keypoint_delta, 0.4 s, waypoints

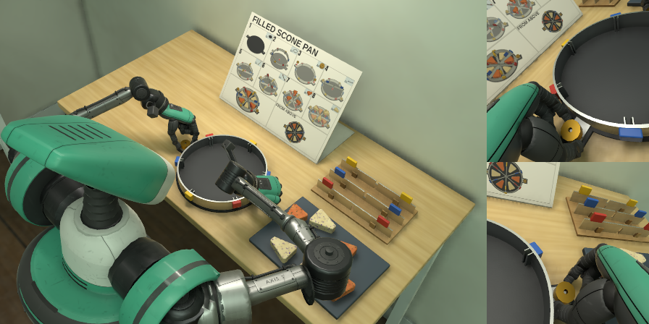R 69 1114 867, -6 97 23, 97 0 26, 15, tips 18 26 124, 15 68 125, 7 44 64, -10 42 57, -22 42 52. L -158 1114 1071, 7 97 -24, -96 0 -28, 16, tips 16 -25 125, 15 -68 125, 6 -44 64, -9 -42 56, -22 -41 51. Base. Camera 2002, 1 75 67, 100 -1 0

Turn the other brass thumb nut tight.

R519501515478499443448500494t501497500i500502500m500500500r500501500l500500500 L482501483550500505518500556t500501500i500498500m500500500r500500499l500500500 B500500500
